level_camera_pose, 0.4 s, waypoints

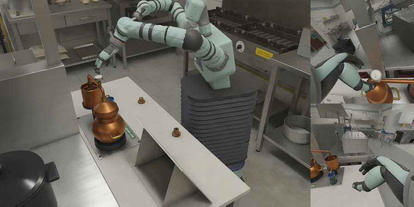R -180 546 1645, 0 74 -67, -100 0 0, 34, tips 12 16 105, 18 62 105, 3 62 105. L -252 517 1111, -31 93 20, 50 -2 86, 56, tips 13 -5 104, 18 -73 105, 4 -73 106. Base. Camera 927, -2 54 84, 100 3 0
R455636661500574433400500500034t500500500i500500500m500500500 L437629528469593520550498586056t500500500i500500500m500500500 B500500500

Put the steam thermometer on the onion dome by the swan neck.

R455636661500574433400500501034i500501500 L460628523467592521551499586056i500499500
